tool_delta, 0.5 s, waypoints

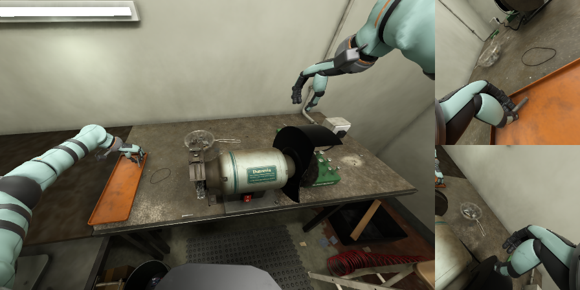R 218 177 346, -1 100 0, -27 0 96, 28, tips 12 19 104, 18 60 105, 3 60 106. L -385 534 462, -2 100 -2, -87 -3 -49, 4, tips 13 -29 104, 18 -45 105, 3 -46 105. Base. Head 2 40. Camera 549, 0 68 73, 100 0 0

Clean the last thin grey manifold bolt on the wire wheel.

R500500500500500500500t500499500i500500500m500500500 L500500501500500500496t501490497i499504498m500502500 B500500500
